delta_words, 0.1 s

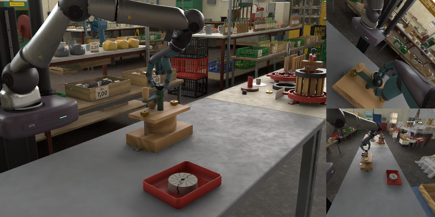R -15 243 1126, 0 100 -1, -86 0 51, 32, tips 15 23 124, 23 70 125, 7 70 125, -10 40 66, -21 39 60. Base. Camera 446, 0 28 96, 100 1 0

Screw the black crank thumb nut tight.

R right 0 tipaway 0 close 6t500504500i500496500m500496500r500500500l500500499 B500500500
